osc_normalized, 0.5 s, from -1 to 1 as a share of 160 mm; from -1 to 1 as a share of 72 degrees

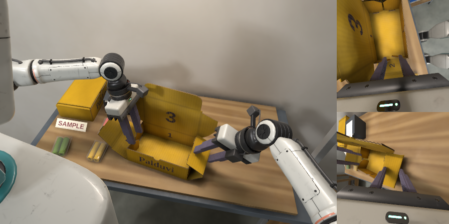R 485 -225 890, 16 55 -82, 13 -84 -53, 48. L 473 15 884, -4 -22 -98, -100 -2 4, 44. Base. Camera 22 -256 1517, 67 23 -71, 36 -93 4

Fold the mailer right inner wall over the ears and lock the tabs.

[-0.020, 0.240, -0.047, -0.178, -0.003, -0.037, 0.32, 0.000, 0.000, 0.000, 0.000, 0.000, 0.000, 0.30, 0.000, 0.000, 0.000]
